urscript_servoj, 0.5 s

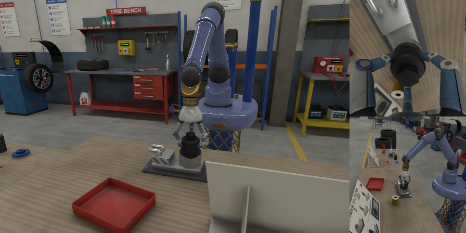R joints 1 33 -4 107 3 40 -137, 507 -30 122, 0 0 -100, -65 76 0, 64, tips 0 -40 146, 35 20 146, -35 20 146. Torso joints 593. Camera 1265 181 475, -90 -32 -30, -34 94 -1
servoj([0.0123, 0.5704, -0.0677, 1.8711, 0.0554, 0.7032, -2.3920])
rq_move(140)
set_thumb([0.000, -0.040, 0.146])
set_index([0.035, 0.020, 0.146])
set_middle([-0.035, 0.020, 0.146])
set_torso([0.593])

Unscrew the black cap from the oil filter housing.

servoj([0.0015, 0.5709, -0.0828, 1.8746, 0.0796, 0.7022, -2.3229])
rq_move(129)
set_thumb([0.000, -0.043, 0.146])
set_index([0.038, 0.021, 0.147])
set_middle([-0.037, 0.021, 0.146])
